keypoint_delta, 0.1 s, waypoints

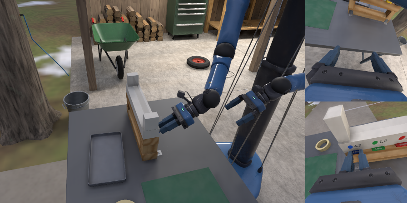R 61 583 640, -83 50 -24, -28 0 96, 20. L 385 589 748, -77 63 -11, -20 -7 98, 94. Base. Camera 1578, 2 58 81, 100 -4 0

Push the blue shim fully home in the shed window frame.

R503500501501499495498500504 L499500499500500501500500501 B500500500
